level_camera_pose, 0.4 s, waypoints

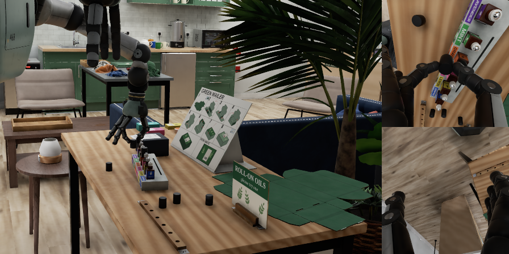R -162 68 854, 0 100 0, -5 0 100, 126, tips 0 -75 145, 23 74 147, 0 74 147, -23 74 147. L -196 439 1679, -7 100 -4, 87 8 48, 17, tips 0 19 144, 23 -89 140, 0 -16 146, -23 -79 145. Base. Camera 566, 1 22 97, 100 -3 0
R459517464500600500495500600126t500500500i500500500m500500500r500500500 L451610670493600496587508548017t500500500i500500500m500500500r500500500 B500500500

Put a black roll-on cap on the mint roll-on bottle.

R459517463500600500495500600126 L458608681495600494557507582002t500484493m500523490 B500499500
